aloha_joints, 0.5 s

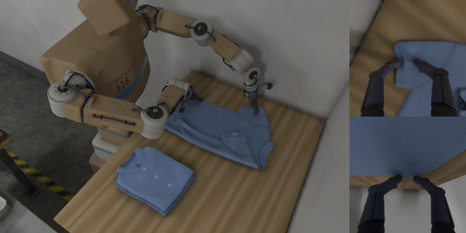R joints 80 -9 -95 86 -44 -16 -1, 317 192 815, 6 65 -75, -100 9 -1, 23, tips 0 -20 146, 0 19 146. L joints 98 -3 -131 34 -62 21 -109, 603 227 817, 27 13 -96, 43 -90 0, 26, tips 0 21 146, 0 -22 146. Torso joints 416. Base. Camera 622 -723 1744, -28 61 -74, 92 39 -2
[1.718, -0.045, -2.285, 0.596, -1.082, 0.359, -1.906, 0.21, 0.000, 0.021, 0.146, 0.000, -0.022, 0.146, 1.398, -0.154, -1.659, 1.501, -0.763, -0.284, -0.018, 0.18, 0.000, -0.020, 0.146, 0.000, 0.019, 0.146, 0.416, 0.000, 0.000, 0.000]

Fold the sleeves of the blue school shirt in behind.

[1.697, -0.095, -2.339, 0.511, -1.070, 0.425, -1.909, 0.10, 0.000, 0.013, 0.146, 0.000, -0.015, 0.146, 1.399, -0.154, -1.660, 1.482, -0.761, -0.267, -0.030, 0.00, 0.000, -0.010, 0.146, 0.000, 0.011, 0.146, 0.416, 0.000, 0.000, 0.001]
